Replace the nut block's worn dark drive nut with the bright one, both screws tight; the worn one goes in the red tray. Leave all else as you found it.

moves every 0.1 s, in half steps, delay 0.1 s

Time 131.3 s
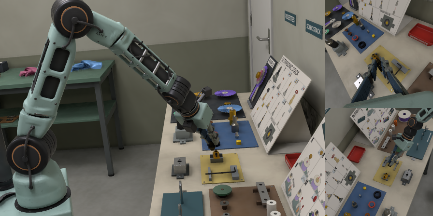C519 R530641559538577551580500441016e443527495

R615502485501526498500
R612502488501526498500
R613502486501526498500
R613502486501526498500
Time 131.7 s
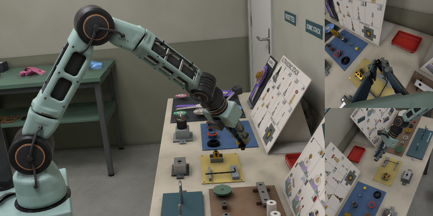C519 R555642556546578543568500427016e454534503

R613502486501524496500
R615502487501522496500
R615504487501520496500
R610510488501516496500
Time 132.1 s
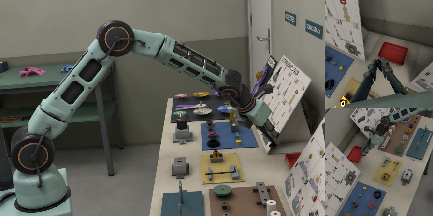C519 R580642553553577535555500417016e465545513

R589526489501512496500
R564540494
R537542496501504496500
R511534497
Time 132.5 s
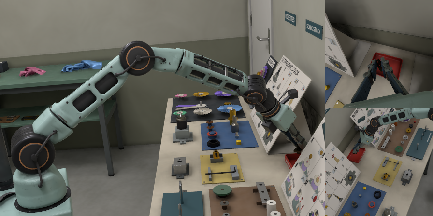C519 R597648551556577531550499413016e476561518

R498520499
hold
hold
hold
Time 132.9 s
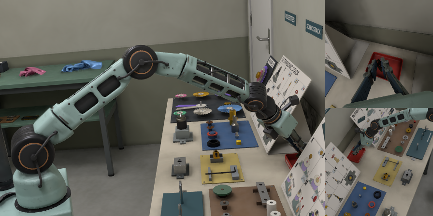C519 R597652551557576531549499413016e478563517

R504510501
R508522502
R506528502
R502522501
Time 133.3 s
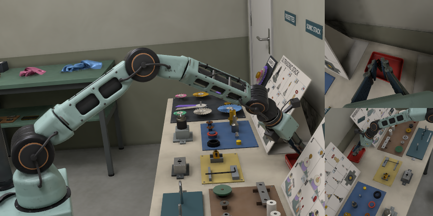C519 R598656551557576531549499413016e479566517

R500516500
R498514499500498500512
hold
R500502500
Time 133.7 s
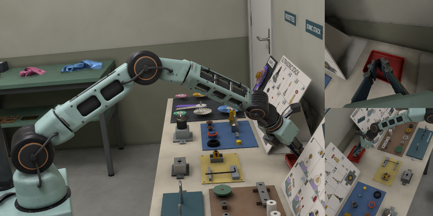C519 R598658551557576532549499413019e480567517

hold
R500496500
R496472499
R487450500498498501500
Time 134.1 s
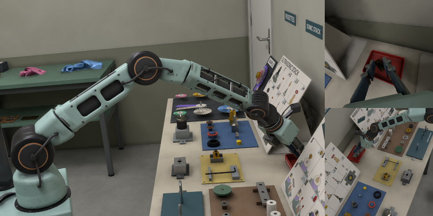C519 R598658551557576532550499413028e480567517

R457440512490492505500
R423446525481482509500
R401464537469470512500
R394486541461460517500
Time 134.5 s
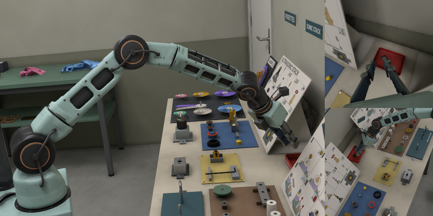C519 R587646555551581529558493419028e473557520

R390498544456452522500
R389498542456446526500
R387498543460442530500
R389500542463442531500
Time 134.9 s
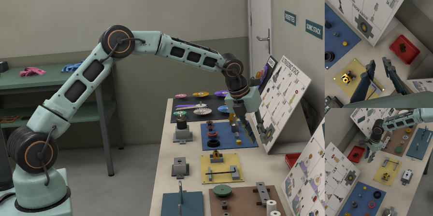C519 R563644564528594517585483450028e463552530

R388500545470446531500
R390504544477454528500
R405516538485466521500
R427528528492478514500
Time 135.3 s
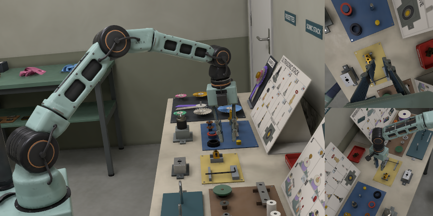C519 R539645573506600503599495486028e459552536

R458534514495490509500
R486534506
R498522501
hold
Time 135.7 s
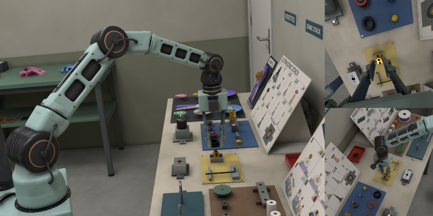C519 R532652576501600500600499493028e457553540

hold
hold
R500516500500500500495
R500530500
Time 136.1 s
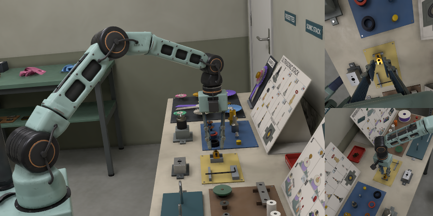C519 R532652576501600500600499493028e457553540

R500532500
R500522500
R500510500
hold
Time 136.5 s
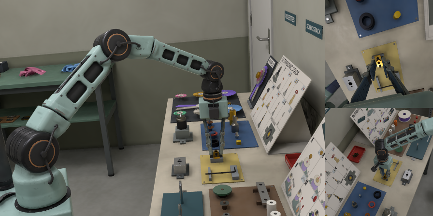C519 R532658576501600500600499493023e458555541

hold
R500500500500500500477
hold
hold
hold
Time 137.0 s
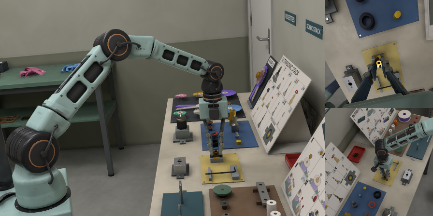C519 R532658576501600500600499493017e458555541

hold
hold
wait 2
R501488498
R501474498
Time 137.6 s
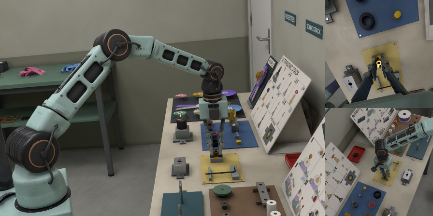C519 R532658576500600500600500493016e458555540

R494452498
R483440495
R455444484
R430466477
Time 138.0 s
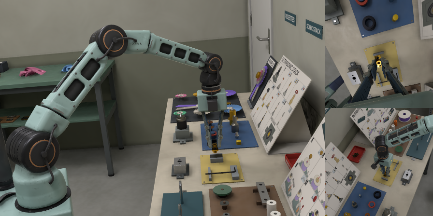C519 R530649575501600500600499493016e455550539

R418482473
R415492470499498502500
R414500468
R419504471
